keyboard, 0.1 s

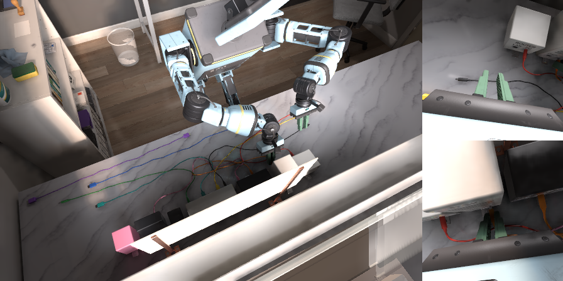R 272 1026 480, 17 91 -38, -91 -1 -41, 9. L 429 969 633, 18 91 -38, -91 0 -42, 19. Base. Camera 1069, 0 87 50, 100 0 0

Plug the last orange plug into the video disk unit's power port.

R> x9
